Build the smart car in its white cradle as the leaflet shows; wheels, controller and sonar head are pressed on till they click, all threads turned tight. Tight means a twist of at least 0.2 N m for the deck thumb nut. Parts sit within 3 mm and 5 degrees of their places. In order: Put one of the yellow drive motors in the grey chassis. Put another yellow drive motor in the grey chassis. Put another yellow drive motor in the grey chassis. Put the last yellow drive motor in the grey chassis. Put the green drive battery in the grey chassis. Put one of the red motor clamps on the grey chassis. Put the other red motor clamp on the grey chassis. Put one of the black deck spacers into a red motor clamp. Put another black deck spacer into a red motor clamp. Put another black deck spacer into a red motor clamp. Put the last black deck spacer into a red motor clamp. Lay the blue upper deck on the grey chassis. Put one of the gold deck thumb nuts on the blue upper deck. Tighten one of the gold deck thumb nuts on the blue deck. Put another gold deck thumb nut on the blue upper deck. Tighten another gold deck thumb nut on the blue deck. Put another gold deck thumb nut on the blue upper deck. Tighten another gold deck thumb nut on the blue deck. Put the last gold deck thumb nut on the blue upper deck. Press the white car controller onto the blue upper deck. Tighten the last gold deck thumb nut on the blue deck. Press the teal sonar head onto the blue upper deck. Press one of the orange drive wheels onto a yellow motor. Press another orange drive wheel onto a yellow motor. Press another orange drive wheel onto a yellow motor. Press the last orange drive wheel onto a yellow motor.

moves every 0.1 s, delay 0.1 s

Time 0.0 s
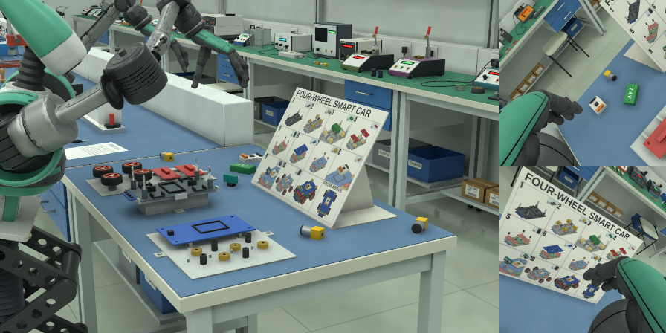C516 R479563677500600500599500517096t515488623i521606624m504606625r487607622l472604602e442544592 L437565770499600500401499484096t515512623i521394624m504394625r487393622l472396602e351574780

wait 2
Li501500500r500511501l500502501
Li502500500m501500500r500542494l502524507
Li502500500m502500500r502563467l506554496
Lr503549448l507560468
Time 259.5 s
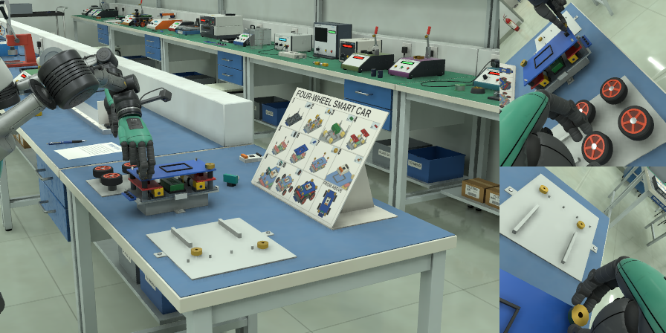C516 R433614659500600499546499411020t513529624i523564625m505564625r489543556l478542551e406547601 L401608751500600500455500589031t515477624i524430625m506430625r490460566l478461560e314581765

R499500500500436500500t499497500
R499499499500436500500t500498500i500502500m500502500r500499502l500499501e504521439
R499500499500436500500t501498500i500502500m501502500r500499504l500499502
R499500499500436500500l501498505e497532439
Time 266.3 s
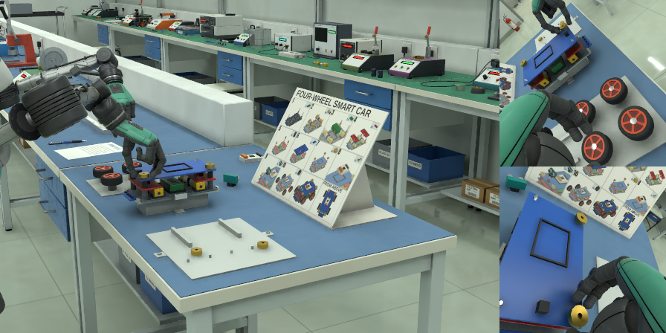C516 R433614659500600498597501523029t514525624i524568626m506569626r490540560l478540554e406557568 L401608751500600500455500589031t515477624i524430625m506430625r490460566l478461560e314581765

R500500499501444501500r500500502
R501500499501446501500r500500502
R501500499501447501500r500500502l500500502
R502500500500446501500r500500502e510521505
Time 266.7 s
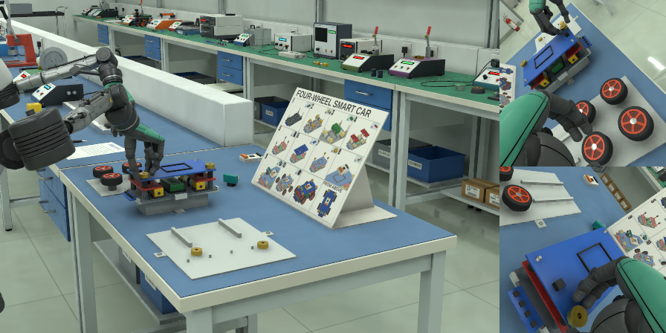C516 R433614659501600498551501586030t514525624i524569626m507569626r490540563l479538557e404569555 L401608751500600500455500589031t515477624i524430625m506430625r490460566l478461560e314581765

R501500500500445501500r500500502e516522517 Le499500500
R501501500500442502500l500501501
R500500500500439501500
R500499501500437501500e521503549
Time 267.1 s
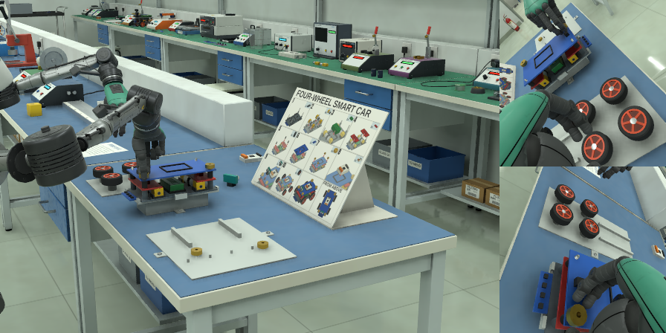C516 R433614659501600498478502597030t514525624i524569626m507569626r490540565l479538559e409577560 L401608751500600500455500589031t515477624i524430625m506430625r490460566l478461560e314581765

R500500501500436501500
R500500501499436501500e514496560
R499500500499436500500
R499499500499451500500e504494546
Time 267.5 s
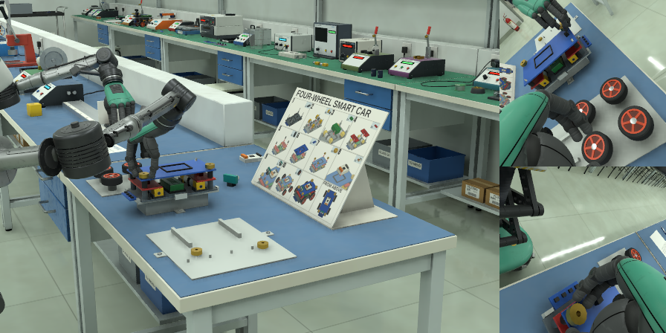C516 R433614659500600500411500545030t514525624i524569626m507569626r490540566l479539559e417578580 L401608751500600500455500589031t515477624i524430625m506430625r490460566l478461560e314581765

R499499500499474500500
hold
hold
hold
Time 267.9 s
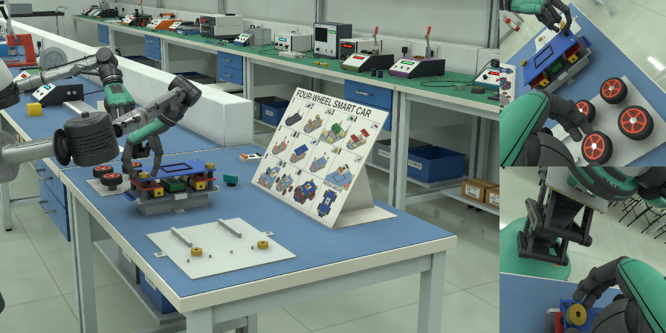C516 R433613659500600500400500502030t514525624i524569626m507569626r490540566l479539559e418576592 L401608751500600500455500589031t515477624i524430625m506430625r490460566l478461560e314581765

R500500500t501503500i500496500m500496500
R500501499500501500500t501505500i500494500m500494500
Ri500494500m500494500
Rt500504500i500496500
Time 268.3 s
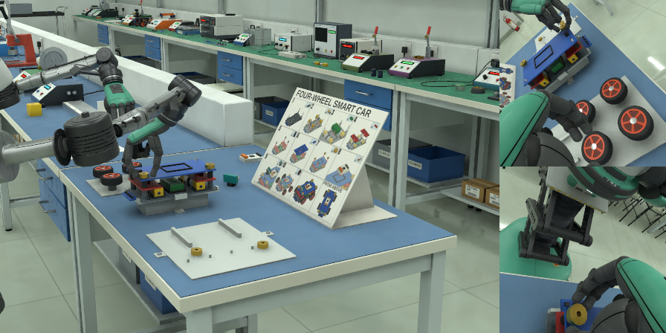C516 R433614659500600499400500502024t515527624i524566626m507566626r490540566l479539559e418576592 L401608751500600500455500589031t515477624i524430625m506430625r490460566l478461560e314581765

Rt500501500i500498499m500498499
R500500500499504500500t500507498i499495498m500496498r500500499l500500499
R500500500500524500500t501513496i499493498m499493497r500500497l501500497
R500500499500545500500t501515495i499492497m499492496e496500459
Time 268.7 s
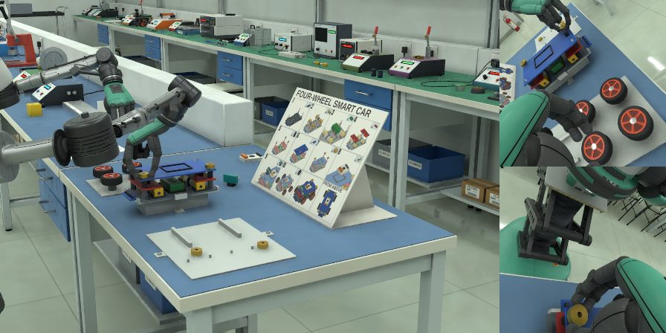C516 R433614659500600499400500504019t515530624i524564625m507563625r490540566l479539559e418576591 L401608751500600500455500589031t515477624i524430625m506430625r490460566l478461560e314581765

R500499498500559500500t502515495i499491497m499492497r500500497l501501497
R500499499500562500500i498490497r500500497
R500499500501563499500i498491498l500500498e482498445
R500499500501563499500r500500497l500500498
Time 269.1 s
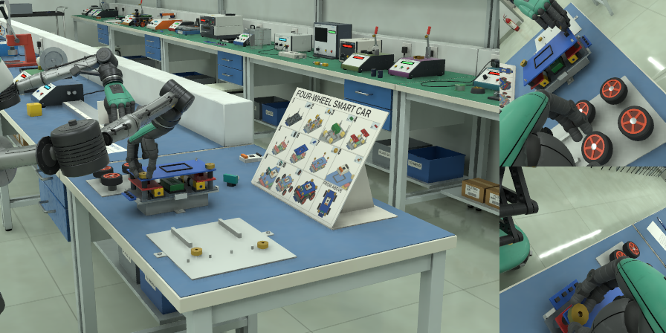C516 R433614659500600498427501568016t514531623i525563625m506562625r491540562l479540556e415577573 L401608751500600500455500589031t515477624i524430625m506430625r490460566l478461560e314581765

R500499500501561499500e479492458
R500500500501558499500r500501497l500501498
R500500500501556499500
R500500500501555500500e491488492
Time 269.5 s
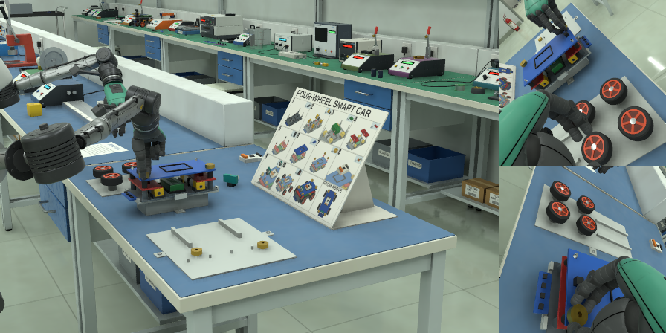C516 R433614659500600498502502600016t515531624i524562625m505562625r491540558l479540553e407574557 L401608751500600500455500589031t515477624i524430625m506430625r490460566l478461560e314580765

R500499500501555500500t502514496r499501499l500501498
R500499500500556500500t503515495
R500499501500558500500r499501499e507474529
R500499501500560499500r500501499
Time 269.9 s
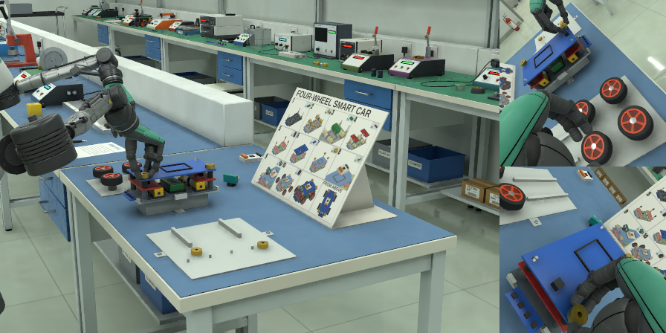C516 R433614659499600499571501571016t515531624i524562625m505562625r490541557l478542551e405569556 L401608751500600500455500589031t515477624i524430625m506430625r490460566l478461560e314581765

R500499501500562499500r500502499e509468551
R501499501499563500500
R501499501499563500500e506478561
R500499501499563500500e501481560
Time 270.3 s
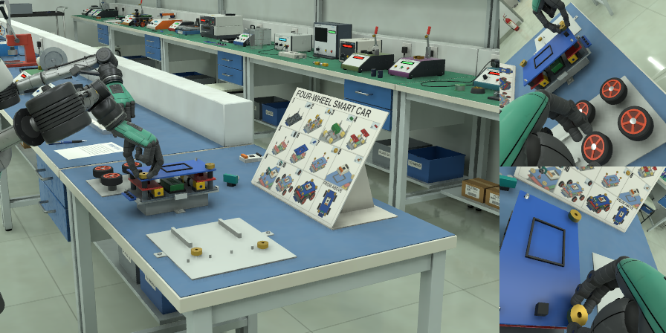C516 R433614659500600499600500495016t515530624i524562625m505561625r490543556l478542551e409558574 L401608751499600500455500589031t515477624i524430625m506430625r490460566l478461560e314581765

R500499500500563500500e494479557
R500499500500563500500e489481553
R500499500500554500500e486482544
R500499500500532501500
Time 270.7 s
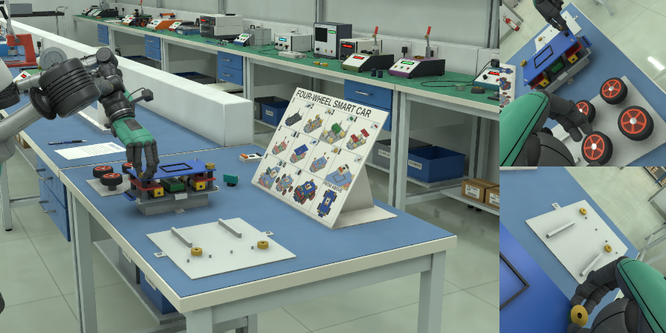C516 R433614659501600499561499421016t514530624i524561625m505561625r490543556l478542551e407550596 L401608751500600500455500589031t515477624i524430625m506430625r490460566l478461560e314581765

R500499500500512501500
R500499500
hold
Rt504514496i499493498m501495498
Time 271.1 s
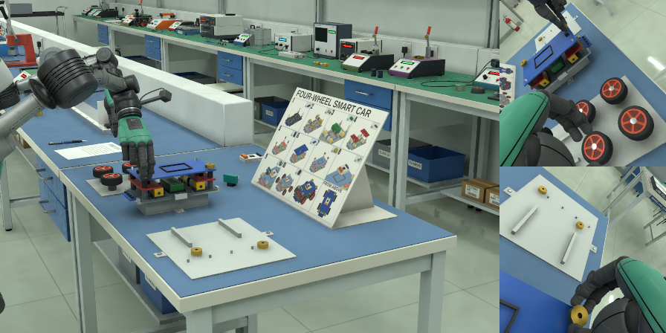C516 R433614659501600498537498407016t513530624i524561625m505561625r490543556l478542551e405548603 L401608751500600500455500589031t515477624i524430625m506430625r490460566l478461560e314581765

Rt502506499i499497499m500498499
R500499500501499501500t500499500i500501500m499500500
R500499500500483501500t500499500i500501500m499501500
R499499500500462501500t500499500i500502500m500502500e497492476
R499498500500449500500t500498500i500502500m500502500
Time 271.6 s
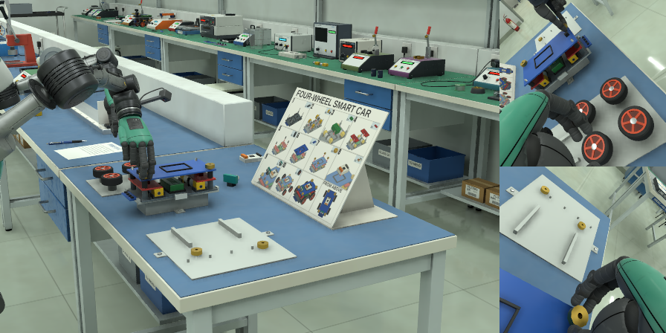C516 R433614659500600499543499410020t513528624i524563626m505563625r490543556l478542551e406548602 L401608751500600500455500589031t515477624i524430625m506430625r490460566l478461560e314581765

R499499499500445500500t500496500i500504500m500504500
R499500499500445500500e506515449
R499500500500445501500i500504500m501503500r500498502l500499502e508526445
R500500500500445501500t501500500m501502500r500499504l500499503
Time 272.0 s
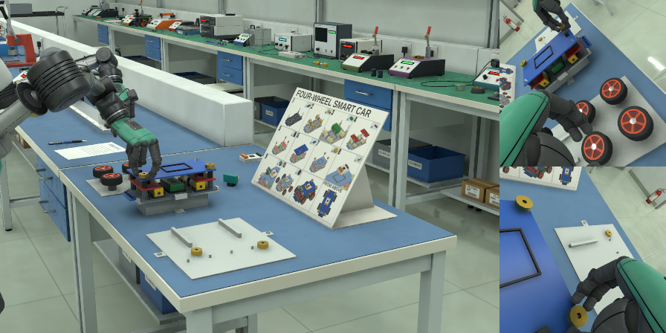C516 R433614659500600498593499462027t513525624i524566625m505567625r490543556l478542551e405548585 L401608751500600500455500589031t515477624i524430625m506430625r490460566l478461560e314581765

R500500499500445500500r500498507l501498506
R499499499501445500500l500500504
R499499499501445500500t501500501r500500503l500500502
R500500499501446501500r500500502l500500502
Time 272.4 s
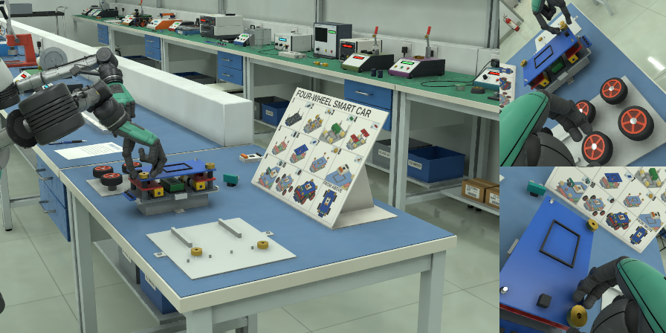C516 R433614659500600498593501537029t514525624i524569626m506569625r490541562l478540556e406560564 L401608751500600500455500589031t515477624i524430625m506430625r490460566l478461560e314581765

R501501499500447501500t501500500r500500502
R501500499500448501500e499517489
R500500500500448501500r500500502l500500501
R500499501501460501500r500499501
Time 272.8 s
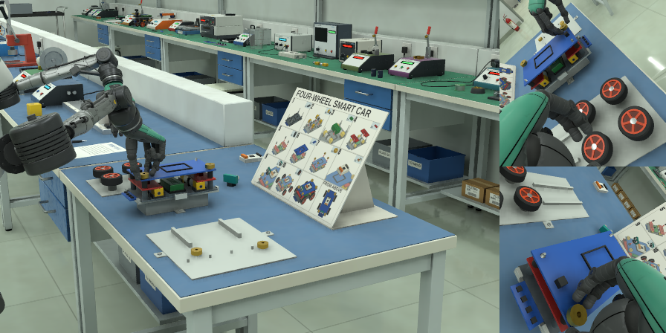C516 R433614659501600497544502590029t515525624i524569626m506569625r490541565l478540558e404570555 L401608751500600500455500589031t515477624i524430625m506430625r490460566l478461560e314581765

R500500501501479501500
Rl501500501
hold
Rl501499501
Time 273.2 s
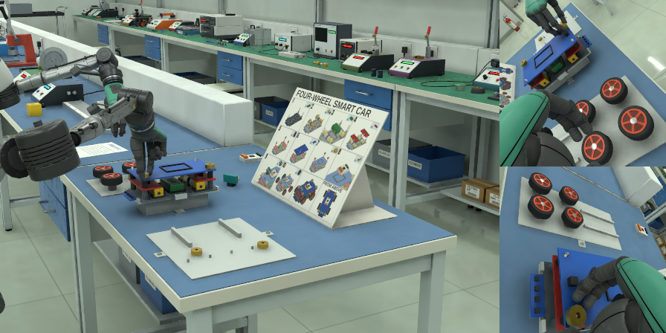C516 R433614659500600499509501600029t515525624i524569626m506569625r490540566l478540559e406573556 L401608751500600500455500589031t515477624i524430625m506430625r490460566l478461560e314581765

hold
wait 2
R500501499
hold
hold
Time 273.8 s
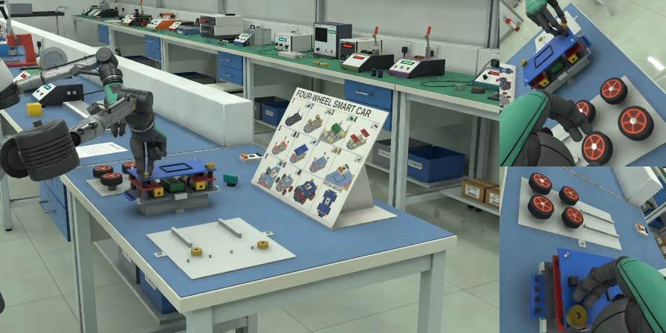C516 R433614659500600499509501600029t515525624i524569626m506569625r490540566l479539560e406573556 L401608751500600500455500589031t515477624i524430625m506430625r490460566l478461560e314581765

Ri500499500m500499500
R499500500503500500500t500504500i500494500m500495500
R498501499505500500500
Rt500504500i500494500m500495500
Rt500504500i500494500m500495500
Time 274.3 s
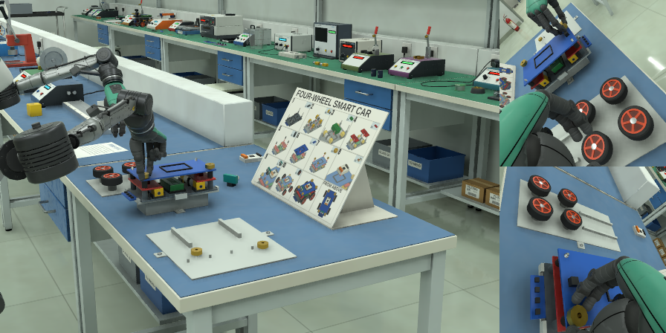C516 R433614659500600502509498600022t515528624i524565626m506565625r490540566l479539560e405574554 L401608751500600500455500589031t515477624i524430625m506430625r490460566l478461560e314581765

Ri500494500m500499500
R499500500500502500500t500503499i499497499m500497499
R499501499500510500500t501514495i498493497m500492496r500501498l500500498
R500501499500518500500t503524491i498489495m500487494r500500497l500500497
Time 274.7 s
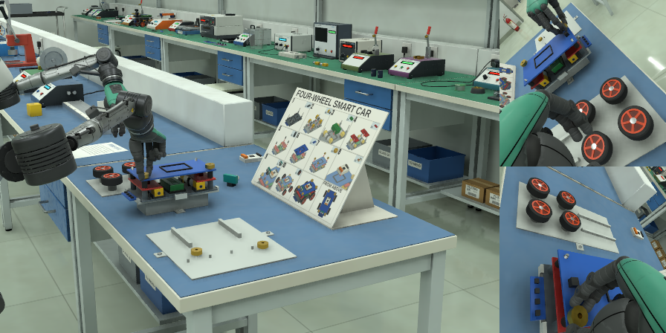C516 R432614659500600503510497599018t515529624i524561626m506564626r490540566l479539560e404574554 L401608751500600500455500589031t515477624i524430625m506430625r490460566l478461560e314581765

R500500500500523500500t504527490i498487495m499486494r500500497e495492496
R500500500500523499500m499486494r500500497l501501497
R500499500500516499500i497489496r500500497
Rr500500497l501501498
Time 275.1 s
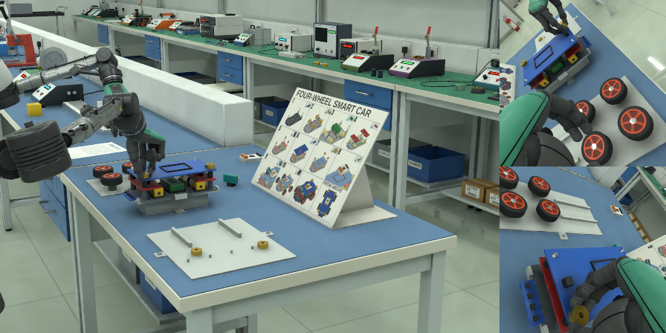C516 R432614659502600503537497593015t513531624i524559625m506563625r490540562l479539556e403572552 L401608751500600500455500589031t515477624i524430625m506430625r490460566l478461560e314581765

Rr500500497l500500498
hold
Rt507525490r500501497l500500498
Rt509537482i496482492m499480490l500501498
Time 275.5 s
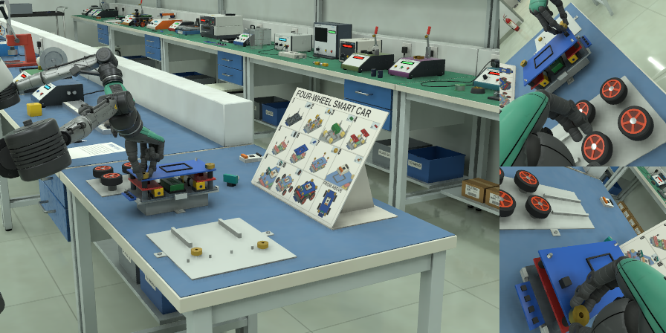C516 R432614659502600503542496591015t513532624i524559625m506563625r490540559l479540554e403572552 L401608751500600500455500589031t515477624i524430625m506430625r490460566l478461560e314581765

R501500500500501500500t509542476i496478490m499477488
R501500500500506500500t509544475i496476489m500476487r499501499l500501499
R501500500500515500500i498475489l500501499
R501500499500522500500r500502499
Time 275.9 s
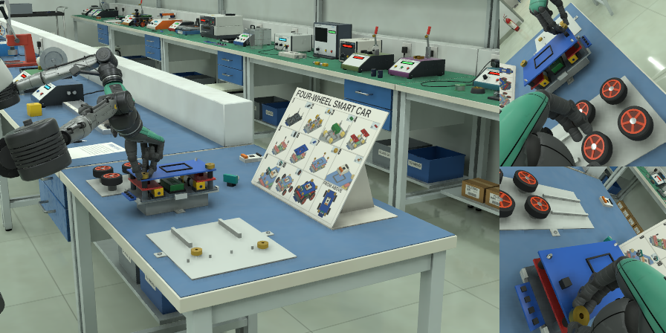C516 R432614659502600503544496590014t515532624i521560625m505562625r490541557l479541552e403571552 L401608751500600500455500589031t515477624i524430625m506430625r490460566l478461560e314581765

R500500500500525500500
R500500501500520500500
R500500500500511500500
hold
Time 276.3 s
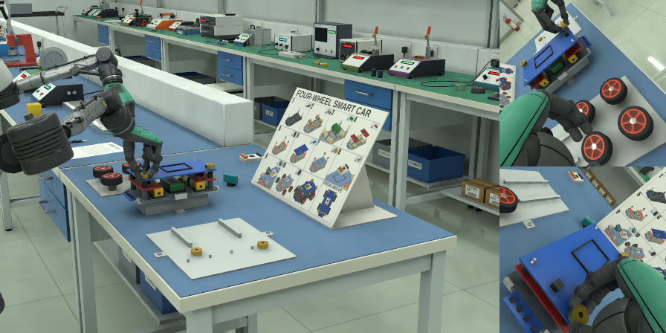C516 R433614659503600502569496573012t513532623i525558625m505561625r490543556l478542551e403569554 L401608751500600500455500589031t515477624i524430625m506430625r490460566l478461560e314581765

hold
R500500500500510500500t511544474m500477488r499500500e501492507
R500500500500519500500
R500500501500525500500
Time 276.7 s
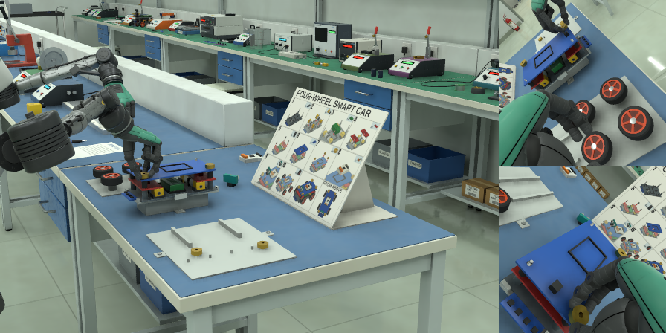C516 R433614659503600502574496568012t512532623i525558625m505561625r490543556l478542551e404568555 L401608751500600500455500589031t515477624i524430625m506430625r490460566l478461560e314581765

R500500501500524500500
R501500500500516500500
Rt515544474m498475486
hold
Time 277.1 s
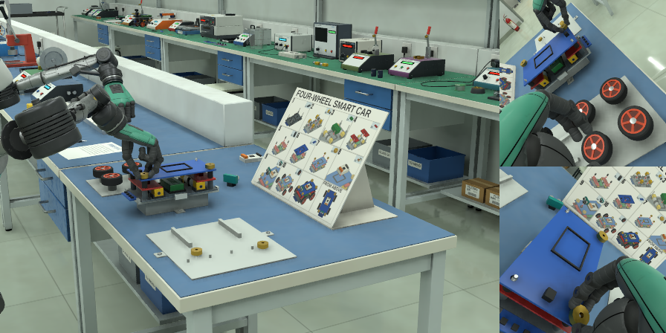C516 R433614659505600501590495543012t510532623i525557625m507562625r490543556l478542551e406564561 L401608751500600500455500589031t515477624i524430625m506430625r490460566l478461560e314581765

hold
R500500500499510500500e501490510
R500500500499520500500
R501500500500525500500t515545473i494477488
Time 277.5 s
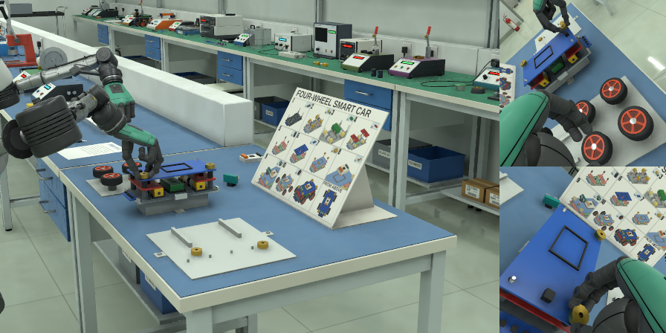C516 R433614659505600501592495539012t511532623i526557625m507562625r490543556l478542551e406562563 L401608751500600500455500589031t515477624i524430625m506430625r490460566l478461560e314581765

R501500500500524500500
R500500500500516500500
hold
hold
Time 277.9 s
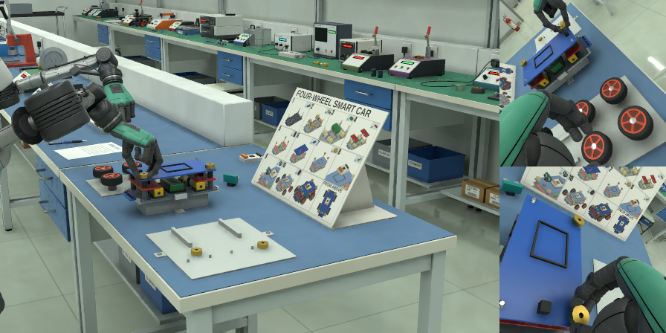C516 R433614659505600499599495509013t512532623i524558625m506562625r490543556l478542551e408558571 L401608751500600500455500589031t515477624i524430625m506430625r490460566l478461560e314581765

Rt516545473
hold
R500500499500508500500
R501500500500522500500e501488523
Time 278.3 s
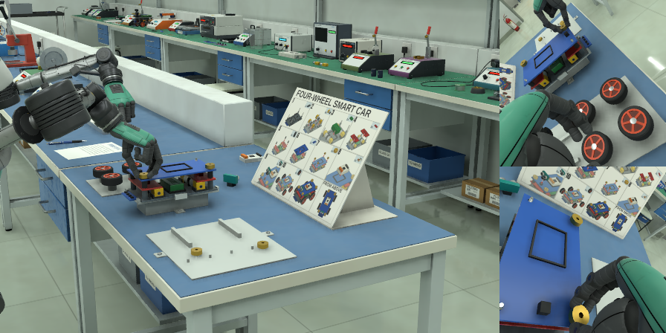C516 R433614659505600499599495509013t513532624i524559625m506562625r490543556l478542551e408558571 L401608751500600500455500589031t515477624i524430625m506430625r490460566l478461560e314581765

R501500500500526500500
R500500500500516500500
hold
hold
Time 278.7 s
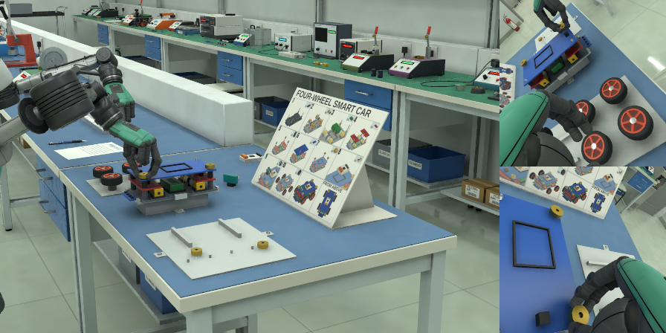C516 R433614659505600498598494483014t514532624i524559625m506562625r490543556l478542551e408554579 L401608751500600500455500589031t515477624i524430625m506430625r490460566l478461560e314581765

hold
R501500500500516500500
R501500500500528500500
R500500500499524500500
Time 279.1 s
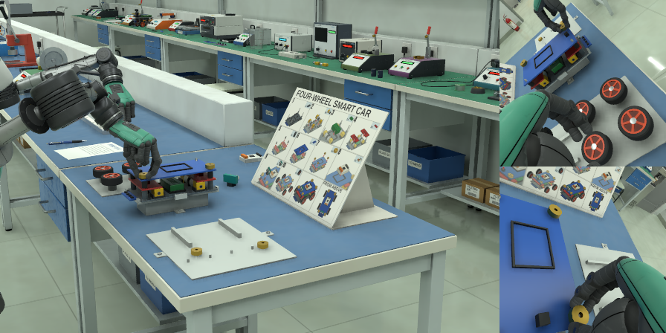C516 R433614659505600498597495477014t514532624i524559625m506561625r490543556l478542551e408554581 L401608751500600500455500589031t515477624i524430625m506430625r490460566l478461560e314581765

hold
Rt518546472
hold
hold
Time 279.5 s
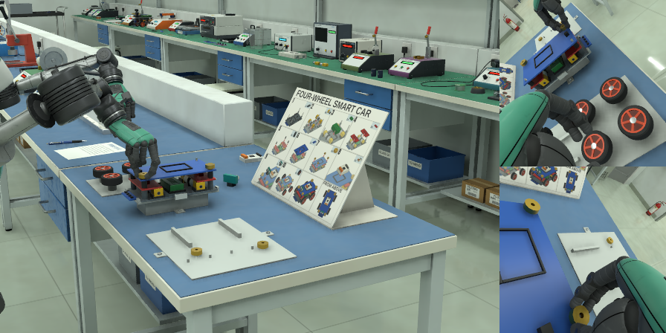C516 R433614660504600496591495458013t511532623i524558625m506562625r490543556l478542551e409553587 L401608751500600500455500589031t515477624i524430625m506430625r490460566l478461560e314581765

R501500499500513500500e499497511
R501500499500523500500
R500500499500519500500
R500499498500509500500
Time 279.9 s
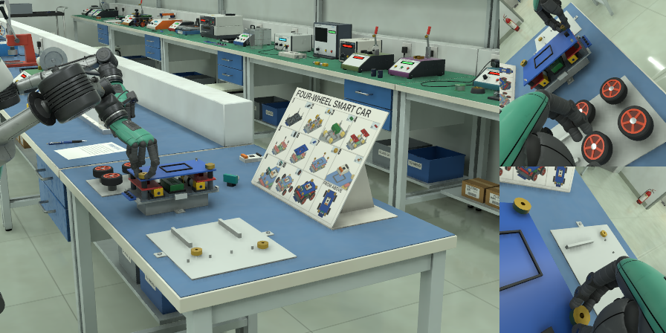C516 R433614660504600496584495446013t508532623i524557625m507563625r490543556l478542551e409553591 L401608751500600500455500589031t515477624i524430625m506430625r490460566l478461560e314581765

hold
hold
hold
R499494498t514526491i497489496m499486494e497494499
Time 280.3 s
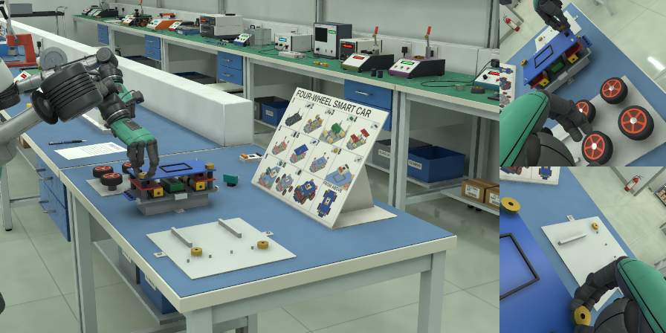C516 R433614660503600495581495441012t506532623i524556624m507563625r490543556l478542551e409553593 L401608751500600500455500589031t515477624i524430625m506430625r490460566l478461560e314581765

R500488497t501500500i500500501m500499500e494490498
R501479493501499499500t500499500i500501500m500501500e493489491
R504475488501494500500t500499499i500501499e494493481
R510483478501485500500t501497500i500503499m500504500r500499501l500499501e496500463
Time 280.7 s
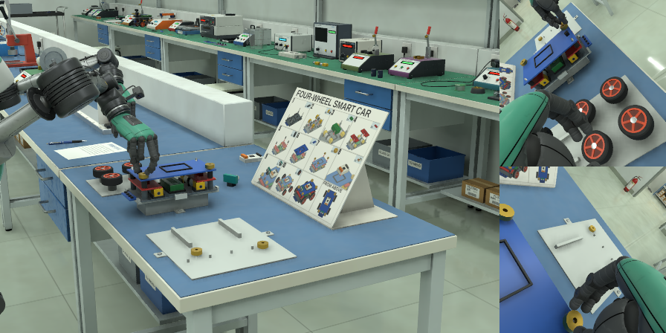C516 R434609659504600496581494442014t506531623i524557625m507563626r490543556l478542551e408550592 L401608751499600500455500589031t515477624i524430625m506430625r490460566l478461560e314581765

R518499468500477501500t504492501i500510501m500508500r500499502e497511447
R524509459500471501500t506488502i500516501m500513500r500498506l501498505e495523431
R525514455501467501500t506488501i500516501m500513500r500499504l501499504e491539425
R525517453501465501500m500507500e485553423
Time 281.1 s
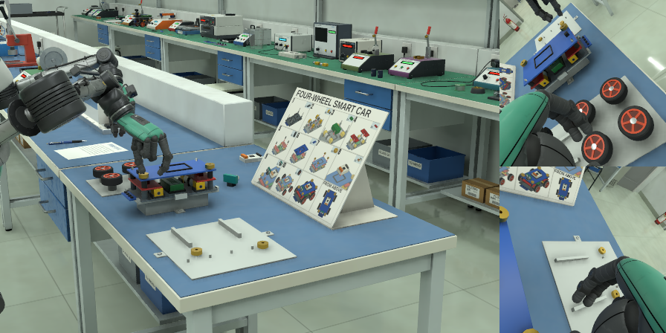C516 R441609645503600497596496471036t511521624i524570625m507574626r490541560l478540554e405554572 L401608751500600500455500589031t515477624i524430625m506430625r490460566l478461560e314581765

R526518453500465501500t503496500i500505500m500502500r500500502l500500502e477558429
R528517452500465500500
R528517452500465500500r500500502l500500502
R527517452499465501500r500500502
